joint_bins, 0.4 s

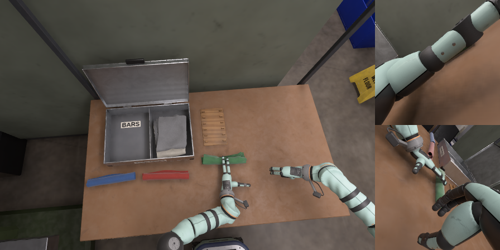R joints 67 63 -63 79 140 -57 -45, 579 -211 917, 7 20 -98, 34 92 21, 40, tips 12 13 104, 18 66 105, 4 66 105. L joints 79 27 -96 83 22 -73 143, 611 -6 826, 45 -20 -87, -89 -8 -44, 81, tips 103 -4 28, 23 -120 81, 4 -130 85. Torso joints 236. Base. Camera 491 205 1891, 34 -4 -94, -9 -100 0

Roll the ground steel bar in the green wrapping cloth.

128 128 128 127 128 127 128 128 128 128 128 128 128 128 128 128 128 129 122 125 110 124 144 125 255 128 128 128 128 128 128 128 128 128 127 128 128 128
